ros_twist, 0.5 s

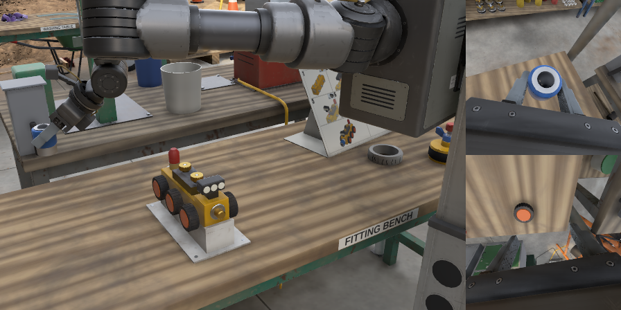R 416 -732 975, 1 -28 -96, 100 -3 2, 88. L 580 609 1048, 53 55 -65, 71 -70 0, 47. Base. Camera -398 968 1448, 66 -62 -42, -69 -73 -1

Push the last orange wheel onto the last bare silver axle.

right_twist: {linear: {x: -0.094, y: -0.031, z: -0.143}, angular: {x: -0.25, y: 0.07, z: -0.37}}
right_gripper: {position: 0.088}
left_twist: {linear: {x: 0.000, y: 0.000, z: 0.000}, angular: {x: 0.00, y: 0.00, z: 0.00}}
left_gripper: {position: 0.037}
cmd_vel: {linear: {x: 0.000, y: 0.000}, angular: {z: 0.000}}
